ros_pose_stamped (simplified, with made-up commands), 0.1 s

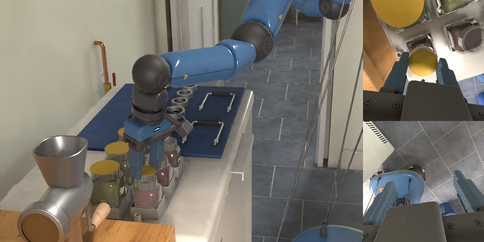R 506 -351 86, 0 0 -100, 0 -100 0, 94. L 176 754 118, 18 -2 -98, -9 -100 0, 47. Base. Camera -558 1522 677, 58 -71 -40, -79 -62 -5
right_pose: {position: {x: 0.5062, y: -0.3512, z: 0.0856}, orientation: {x: 1.000, y: 0.000, z: 0.000, w: 0.000}}
right_gripper: {position: 0.0940}
left_pose: {position: {x: 0.1759, y: 0.7542, z: 0.1177}, orientation: {x: 0.995, y: -0.043, z: 0.089, w: 0.005}}
left_gripper: {position: 0.0470}
base: {forward: 0.0000, left: 0.0000, turn_left: 0.000}

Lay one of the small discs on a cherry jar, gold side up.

right_pose: {position: {x: 0.5065, y: -0.3516, z: 0.0853}, orientation: {x: 1.000, y: 0.000, z: 0.000, w: 0.000}}
left_pose: {position: {x: 0.1753, y: 0.7536, z: 0.1084}, orientation: {x: 0.995, y: -0.043, z: 0.089, w: 0.005}}
left_gripper: {position: 0.0421}
base: {forward: -0.0001, left: 0.0001, turn_left: 0.000}
